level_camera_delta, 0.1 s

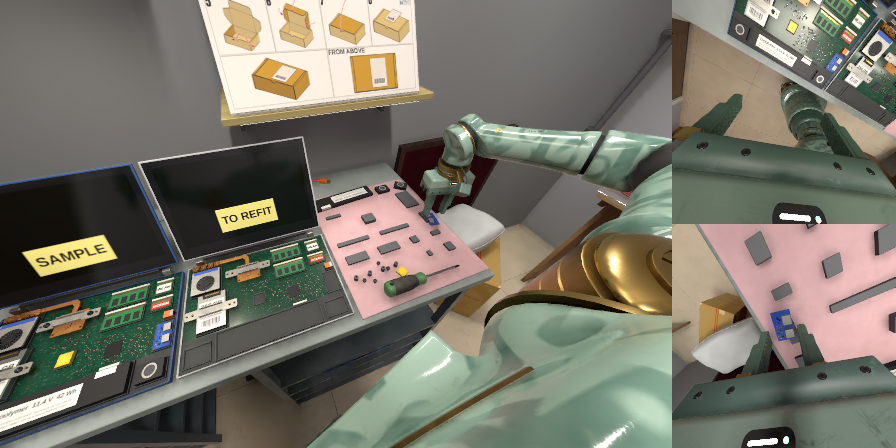R 278 427 468, 0 100 0, -99 0 -15, 37. L -415 205 9, 0 100 0, 81 0 59, 110. Base. Head -36 46. Camera 477, 0 72 69, 100 0 0

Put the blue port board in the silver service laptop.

R500503500 L500500500 B500500500 E501500
